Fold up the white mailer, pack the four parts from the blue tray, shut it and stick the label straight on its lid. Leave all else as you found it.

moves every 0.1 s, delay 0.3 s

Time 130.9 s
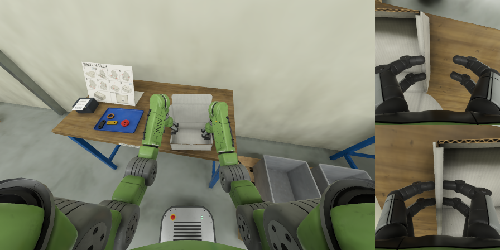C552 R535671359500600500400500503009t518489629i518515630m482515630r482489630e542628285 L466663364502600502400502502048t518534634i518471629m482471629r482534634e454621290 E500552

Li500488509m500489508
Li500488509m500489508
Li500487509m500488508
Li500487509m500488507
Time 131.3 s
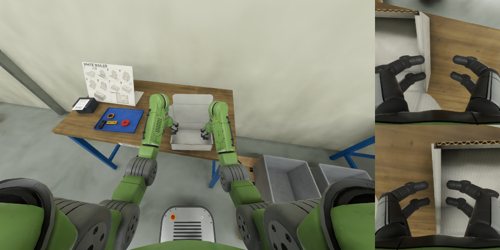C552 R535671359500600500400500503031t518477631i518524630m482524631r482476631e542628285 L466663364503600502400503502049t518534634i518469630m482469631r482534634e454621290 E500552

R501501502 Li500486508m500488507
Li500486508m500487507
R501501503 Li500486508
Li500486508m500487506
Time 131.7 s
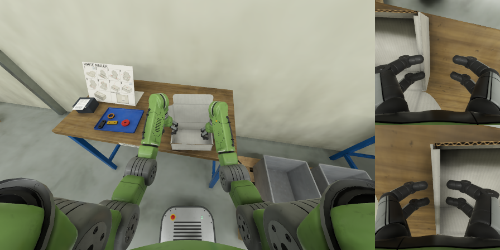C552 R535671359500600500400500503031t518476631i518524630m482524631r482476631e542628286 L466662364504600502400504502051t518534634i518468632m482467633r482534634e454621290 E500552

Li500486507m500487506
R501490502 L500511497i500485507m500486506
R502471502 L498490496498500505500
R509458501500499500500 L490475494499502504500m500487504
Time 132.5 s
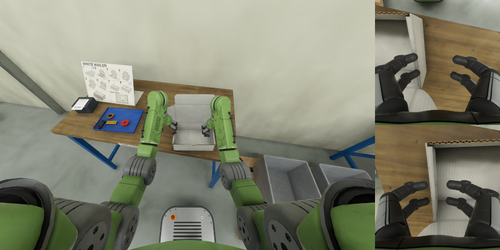C552 R537659358500600501400500502031t518476631i518524631m482524631r482476631e544620284 L463655361502600500400502504065t518534634i518453640m482454639r482534634e452615286 E500552

R545475495499494499500i500495500m500495500r500505500 L446494491500508501500
R544480500499491499500t500502500i500495500m500495500r500505500 L446499494499509501500i500502499m500502499
R541487504499487499500t500502500i500495500m500495500r500505500 L445500495499509501500
R537493506500484500500t500503500i500495500m500495500r500505500 L446499494500509501500
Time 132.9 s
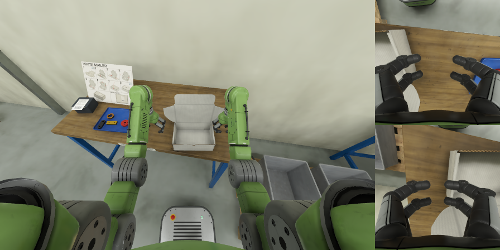C552 R551647356499600502400499497022t519481631i518519631m482519631r482481631e548613284 L446648358501600501401501512055t518534634i518463635m482464635r482534634e447611285 E500552

R533497508500482500500t500504500i500495500m500495500r500505500 L446499492501509501500
R530499508500482499500t500504500i500495500m500495500r500505500 L446500492500509501500
R529500508501482499500t500504500i500495500m500495500r500505500 L446500493500508501500
R528500509501482499500t500504499i500495500m500495500r500505500 L458500494500506500500
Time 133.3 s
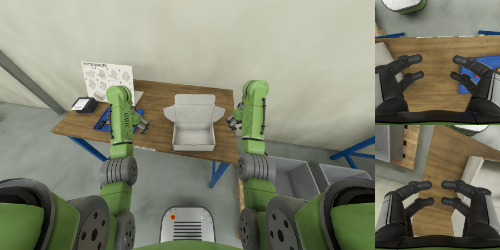C552 R568642357499600500402499480014t518484631i518514631m482514631r482486631e555606285 L424647355501600500403501525053t518534634i518465634m482465634r482534634e439609283 E500552

R529500510501482500500t500505499i500495500m500495500r500505500 L478500496
R523500507501486500500t500505500i500496500r500504500 L495500498500501501500
R513500502t500504500
Rt500502500i500499500m500498499r500502499 L502499499
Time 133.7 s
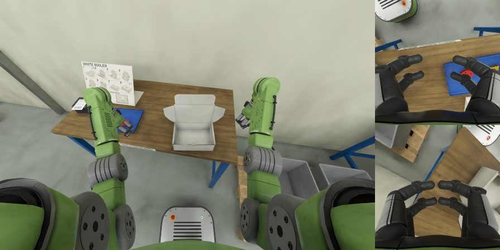C552 R580642361500600500410500456003t518489631i518508631m482508631r482492631e560603290 L403647353501600500407501536053t518534634i518465634m482465634r482534634e431607284 E500552

Rt500502498i500495497m500494497r500505497
hold
Rr500505497
hold
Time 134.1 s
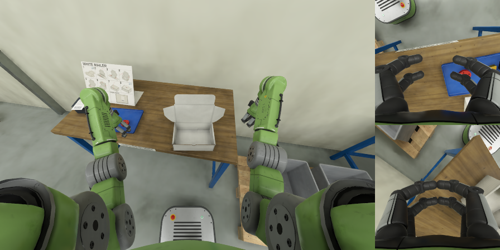C552 R586642363499600500417500445000t518493631i518506632m482507632r482494632e563601292 L402647353500600500407500537053t518534634i518465634m482465634r482534634e430607284 E500552

R500499498 L500499499
R500498497m500496497
L499499498
Rt500501499r500504497
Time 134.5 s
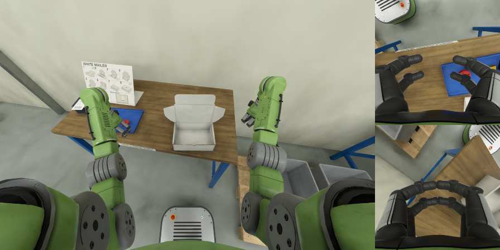C552 R586642363499600501416500445000t518492631i518505631m482506632r482494631e563601292 L402648353500600500407500536053t518534634i518465634m482465634r482534634e430607284 E500552

Ri500497498
hold
Lt500502502i500498502m500498502r500502502
Rm500497498r500503498 Lt500510508i500489508m500489508r500512509
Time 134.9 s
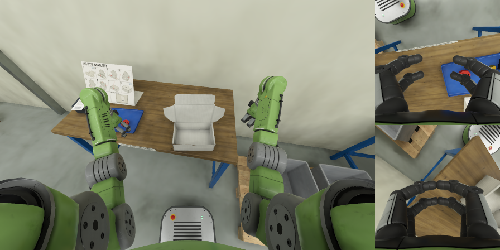C552 R586641363499600501416500445000t518492631i518505631m482506631r482494631e563601292 L401648353500600500407500536053t518534634i518465634m482465634r482534634e430607284 E500552

Lt500522512i500475513m500474513r500526513
Lt500532510i500471511m500471511r500529511
Lt500527505i500477505m500477505r500523505
Lt500517500i500485500m500485500r500515500
Rm500497498r500503498
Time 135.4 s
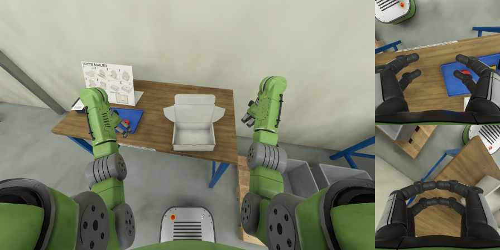C552 R586641363499600501416500445000t518492630i518505631m482506631r482494631e563601292 L401648353500600500407500536077t518546642i518453643m482453643r482548643e430607284 E500552

hold
Rt500501499
Rm500498498 B503503497
Rr500502498 B512510491
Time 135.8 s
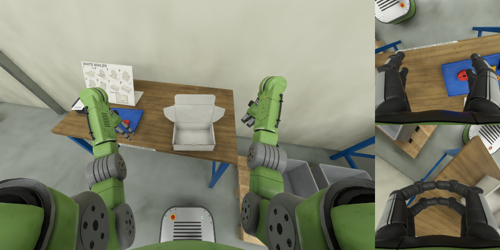C552 R586641363499600501416500445000t518492630i518505631m482506631r482494631e563601292 L401648353500600500407500536126t518574647i518427647m482426647r482573647e430607284 E500552

B525520481
B537528472
R495501505499500499500 B544534466
B548537464
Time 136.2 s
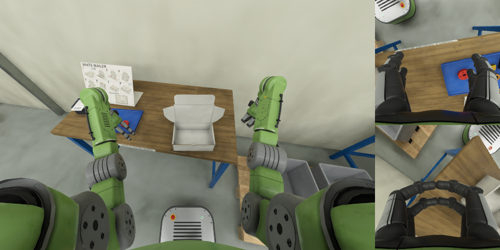C552 R586641363499600501416500445000t518492630i518505630m482506630r482494630e562601294 L401647353500600500407500536126t518574646i518426647m482426647r482574647e429607286 E500552

B548536464
B543532467
Ri500498498 B534526473
B522518482
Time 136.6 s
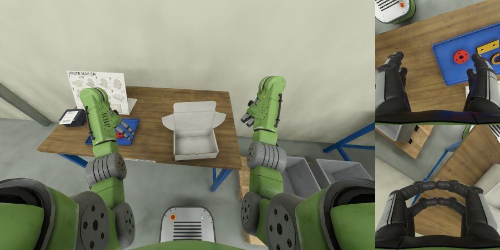C552 R586641363500600500416500445000t518492630i518505630m482506630r482493630e563601294 L402648353500600500407500536126t518574646i518426647m482426647r482574647e430607287 E500552

B510508492
Ri500498499r500502499
hold
hold
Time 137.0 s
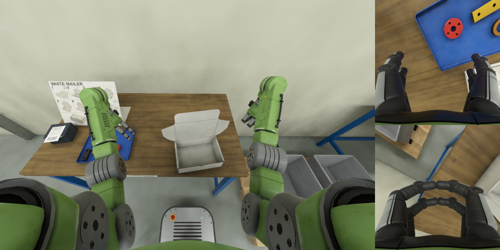C552 R587641361500600500416500445000t518492630i518505630m482506630r482493630e564601289 L402648351500600500407501536126t518574646i518426647m482426647r482574647e431606282 E500552

R499501501
hold
hold
hold
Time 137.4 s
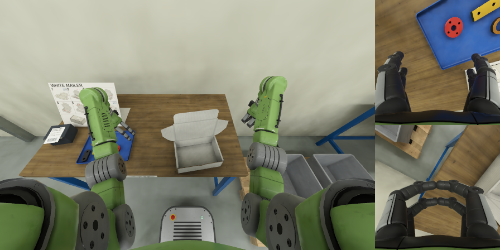C552 R586641363500600501416500445000t518492630i518505630m482506630r482493630e562601293 L401647353500600500407500536126t518574646i518426647m482426647r482574647e429607285 E500552

hold
hold
L501499498
L490504499500503500500t500494500i500506500m500506500r500494500
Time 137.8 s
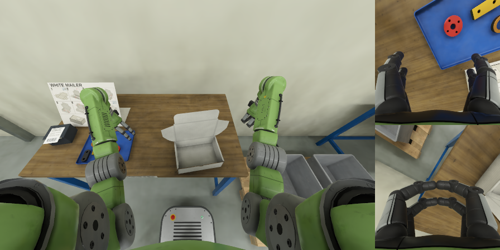C552 R586641362500600500416500445000t518492630i518505630m482506630r482493630e563601291 L401648352500600500407500536126t518574646i518426647m482426647r482574647e430607283 E500552

Rm500498499 L471512499500508500500t500488500i500511500m500512500r500489500
L456515499500511500500t500488500i500511500r500489500
L449512498500513500500t500491500i500510499m500510499r500490499
L447506497501514500500t500494500i500510500m500510500r500489500
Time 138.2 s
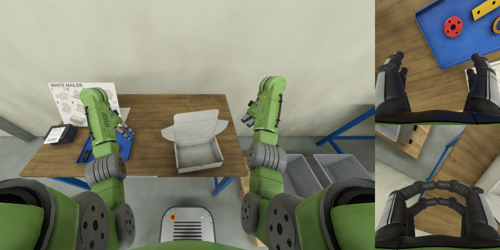C552 R586641363500600500416500445000t518492630i518505630m482506630r482493630e563601292 L399649353500600500408500539125t518570647i518430647m482430647r482570647e427607285 E500552

L447502497501514501500t500495500i500511500m500511500r500489500
L448499497501514501500t500495500i500511500m500512500r500488500
L448498498501514501500t500494500i500511500m500511500r500489500
L447499498501514501500t500493500i500511500m500511500r500489500
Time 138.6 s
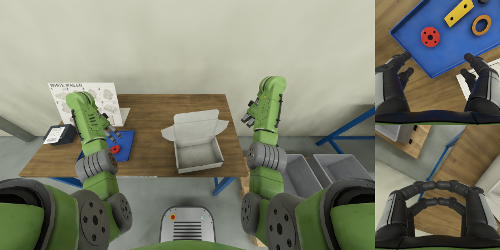C552 R586641363500600500416500445000t518492630i518505630m482506630r482493630e563601292 L381653352501600499415501553101t518559647i518442647m482442647r482558647e420606288 E500552

Ri500497499 L447499498501513501500t500492500i500511500m500512500r500488500
L459498497501510501500t500491500i500510500m500510500r500495500
L478497497501506501500t500491500i500505500m500505500r500495500
L495498498t500491500i500504500m500503500r500496500
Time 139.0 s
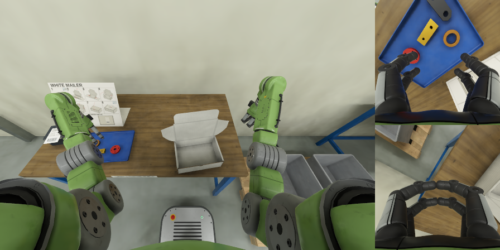C552 R586641363500600500416500445000t518492630i518505630m482506630r482493630e563601292 L360654352501600499428501569080t518551647i518455647m482456647r482544647e407599293 E500552

Lt500499500i500501500r500499500
Lt500493499i500513498m500513498r500487498
Lt500498500i500501500m500501500r500499500
Lt500498500i500501500m500501500r500498500
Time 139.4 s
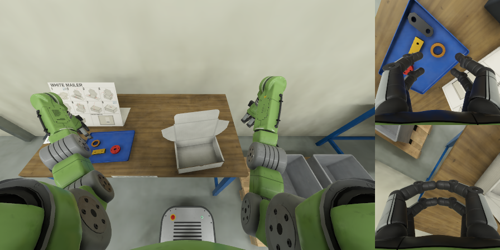C552 R586641363500600500416500445000t518492630i518505630m482506630r482493630e564601292 L349654352501600500435501576059t518539647i518464647m482464647r482536647e401594294 E500552

L501499499t500498500i500495500m500495500r500505500
Li500497500m500497500r500503500
Lr500502500
hold
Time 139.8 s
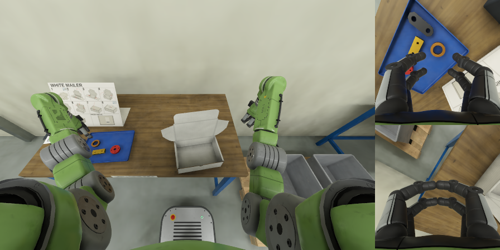C552 R586641363500600500416500445000t518492630i518505630m482506630r482493630e563601292 L349653352500600500435500576052t518537647i518469647m482469647r482532647e400594294 E500552

Rm500499499
Ri500498498 L501503499
L501523498
Rm500498499 L501543497
L501550497
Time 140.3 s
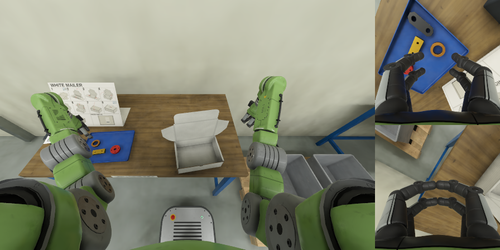C552 R586641363500600500416500445000t518492630i518505630m482506630r482493630e563601292 L349653352500600500435500576052t518534646i518466647m482466646r482534646e401594294 E500552

L500542499
L501530499501500501500
L501518498
L502508498
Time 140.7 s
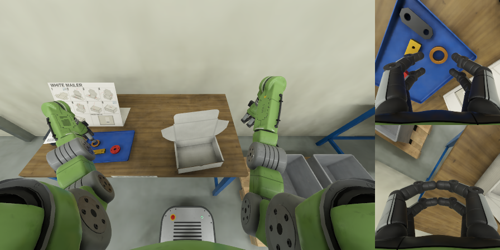C552 R586641363500600500416500445000t518492630i518505630m482507630r482493630e563601292 L349669351501600499435501576053t518534646i518466647m482466646r482534646e400602295 E500552

hold
L501499499
Lt500497500i500502500m500503500r500497500
Lt500492500i500508500m500508500r500492500
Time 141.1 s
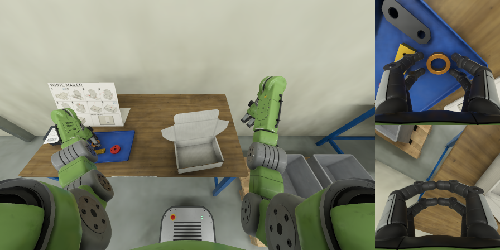C552 R586641363500600500416500445000t518492630i518505630m482507630r482493630e563601292 L349677351500600500435500576052t518534646i518466646m482466646r482534646e401604294 E500552

Lt500488500i500512500m500512500r500488500
Lt500497499i500505499m500505499r500495499
Rm500497499 Lt500489497i500517495m500517495r500483495
Lt500478492i500531487m500532487r500468487
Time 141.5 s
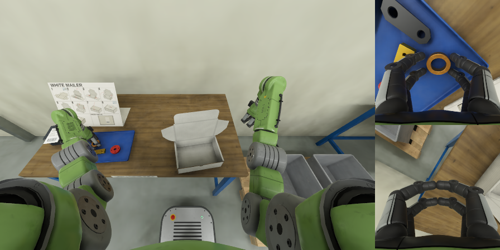C552 R586641363500600500416500445000t518492630i518505630m482507630r482493630e563601292 L349677351500600500435500576043t518529647i518471647m482471647r482530647e401604294 E500552

L501497499t500471488i500538481m500540480r500460480
L501489499
L501478499t500474488i500536482m500537481r500462481
L501466499t499476489i500535483m500536482r500464482
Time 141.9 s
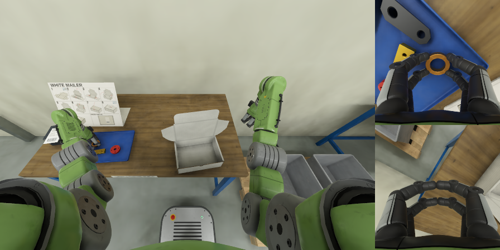C552 R586641363500600500416500445000t518492630i518505630m482506630r482493630e563601292 L349677351500600500435500576029t519523646i518478645m482477645r482524646e401604294 E500552

L501457499t499479492i500530487m500532486r500468486
L501453498t499477490i500534484m500535483r500465483
L501456498i500533484
Re500501502 L502471499m500535484r500466484e499482503
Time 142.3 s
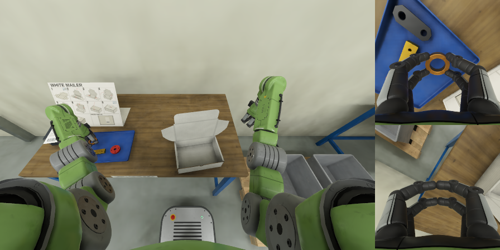C552 R586641363500600500416500445000t518492630i518505630m482506630r482493630e563601292 L349665351500600500435500576029t519522645i518478645m482477645r482523645e401601294 E500552

Le499489504
hold
hold
L523498496500502500500
